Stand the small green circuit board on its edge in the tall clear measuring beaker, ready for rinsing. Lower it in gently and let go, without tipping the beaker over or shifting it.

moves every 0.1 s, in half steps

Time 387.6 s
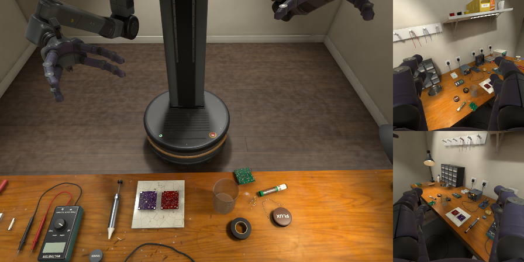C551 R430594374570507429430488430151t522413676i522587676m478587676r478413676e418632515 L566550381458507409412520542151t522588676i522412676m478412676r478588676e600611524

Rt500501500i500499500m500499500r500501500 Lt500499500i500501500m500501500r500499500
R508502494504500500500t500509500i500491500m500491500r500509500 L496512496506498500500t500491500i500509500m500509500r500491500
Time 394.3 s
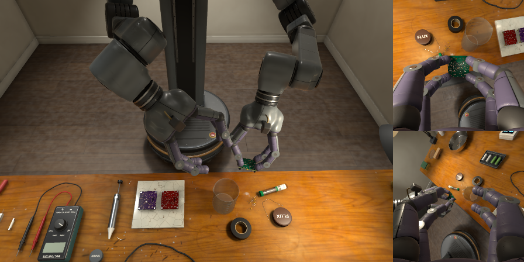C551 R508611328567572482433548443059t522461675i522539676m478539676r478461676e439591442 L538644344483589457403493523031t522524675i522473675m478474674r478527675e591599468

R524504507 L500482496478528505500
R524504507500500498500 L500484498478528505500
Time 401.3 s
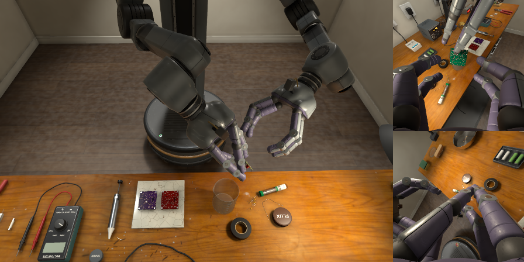C551 R528622331565573479432543441000t522526673i522538689m478509684r478492683e449591445 L544623348437555445440511579075t522547676i522453676m478453676r478547676e603602488

R489506474485498530500 L543464539510494502500
R489506474485498530500 L541464537508496502500e529482529
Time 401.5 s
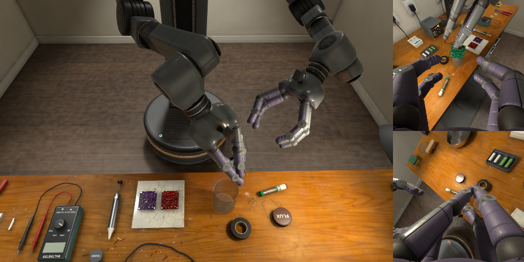C551 R527623328556579475428532438000t522526673i522538689m478509684r478492683e450588443 L549619353439557445438508578075t522547676i522453676m478453676r478547676e607599492

R489504476485498530500 L537470529508496502500
R489506478485498528500 L529478523506496502500
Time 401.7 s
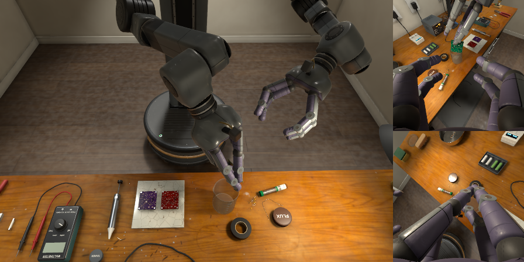C551 R525624325547583471426520436000t522526673i522538689m478509684r478492683e451585441 L553616356439558446437506577075t522547676i522453676m478453676r478547676e610597495

R491506480487498524500 L521482517504498502500
R493504482491500520500 L512488514504500502500
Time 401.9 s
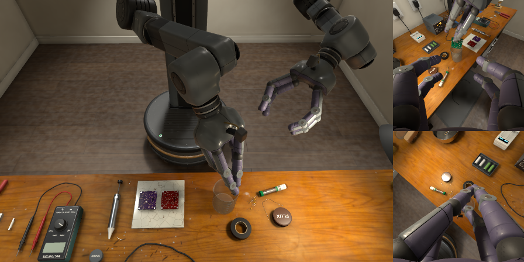C551 R524625322539586467425509434000t522526673i522538689m478509684r478492683e452583440 L555614358439558446436504577075t522547676i522453676m478453676r478547676e612596497

R496502488492500514500 L506492506
R496500492494500510500
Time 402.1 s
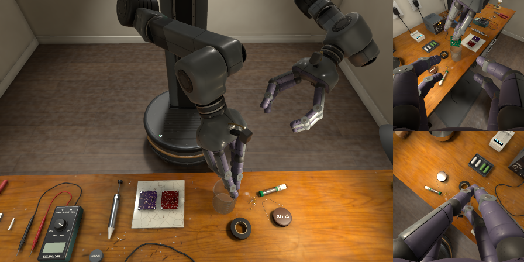C551 R524625320534587465425503434000t522526673i522538689m478509684r478492683e454581440 L556613359439559447436503577075t522547676i522453676m478453676r478547676e612595497

hold
hold
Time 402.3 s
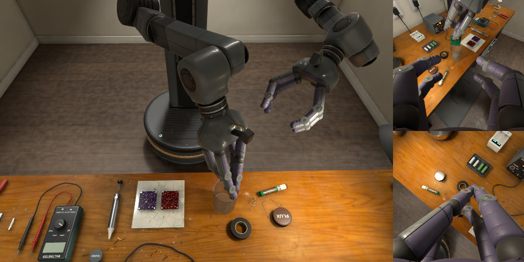C551 R523625320532588464425500434000t522526673i522538689m478509684r478492683e454580440 L556613359439559447436503577075t522547676i522453676m478453676r478547676e612595497

hold
R500512498500500502500
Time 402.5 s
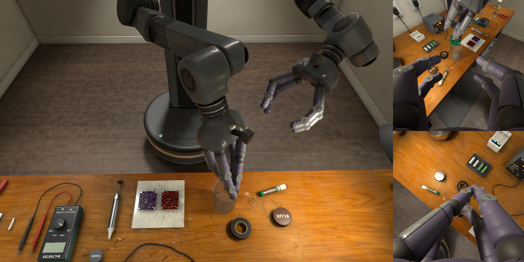C551 R523625320532587464425500434000t522526673i522538689m478509684r478492683e454580440 L556613359439559447436503577075t522547676i522453676m478453676r478547676e612595497

R502524498502500504500
R502538498504500504500
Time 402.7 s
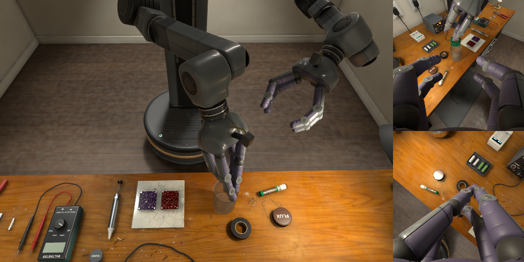C551 R523627320531588464425500434000t522526673i522538689m478509684r478492683e455579440 L556613359439559447436503577075t522547676i522453676m478453676r478547676e612595497

R502546500
R502552500502500500500
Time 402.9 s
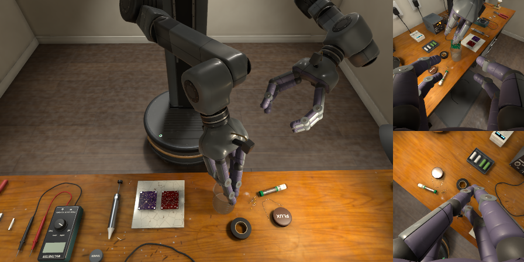C551 R523633320530589465425500434000t522526673i522538689m478509684r478492683e457578440 L556613359439559447436503577075t522547676i522453676m478453676r478547676e612595497

R502550500
R502544498
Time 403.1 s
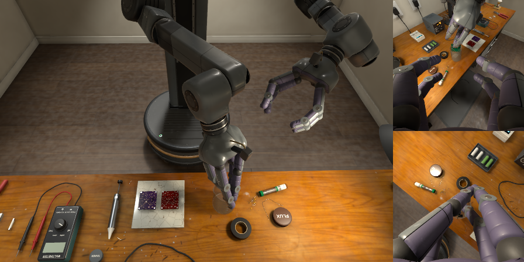C551 R524639320530589466425501434000t522526673i522538689m478509684r478492683e459577440 L556613359439559447436503577075t522547676i522453676m478453676r478547676e612595497

R500540498
R498532500
